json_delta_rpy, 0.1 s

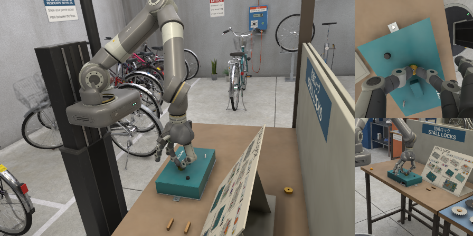R 456 -55 83, -6 2 -100, -96 27 7, 5, tips 0 -14 172, 30 94 176, 0 14 176, -30 95 176. Base. Camera 874 -759 599, -47 80 -38, 88 47 -10

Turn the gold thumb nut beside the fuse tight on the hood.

{"arm": {"position": {"x": 0.0, "y": 0.0, "z": 1.0}, "grip": 0.00, "thumb": {"thumb_x": 0.0, "thumb_y": -6.0, "thumb_z": 3.0}, "index": {"index_x": 0.0, "index_y": 7.3, "index_z": -3.7}, "middle": {"middle_x": 0.0, "middle_y": 9.0, "middle_z": 6.0}, "ring": {"ring_x": 0.0, "ring_y": 7.9, "ring_z": -3.9}}}
